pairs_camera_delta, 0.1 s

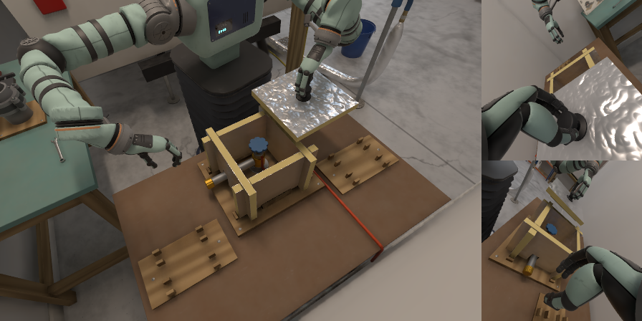R -188 5 606, 6 58 81, 98 -20 6, 36, tips 12 15 105, 18 64 105, 3 64 105. L 178 -204 689, 6 57 82, 59 -68 43, 29, tips 14 -20 105, 18 -62 106, 3 -62 107. Base. Camera 725, -6 -58 -81

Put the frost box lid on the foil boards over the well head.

R: position x=+0 y=+0 z=+0 grip=+1 thumb thumb_x=+0 thumb_y=+0 thumb_z=+0 index index_x=+0 index_y=+1 index_z=+0 | L: position x=-39 y=+31 z=-14 rotation rx=-0.6 ry=+0.3 rz=+0.5 grip=-15 thumb thumb_x=+0 thumb_y=-10 thumb_z=-2 index index_x=+0 index_y=+5 index_z=-2 middle middle_x=+0 middle_y=+5 middle_z=-1 | base forward=+0 left=+0 turn_left=+0.0
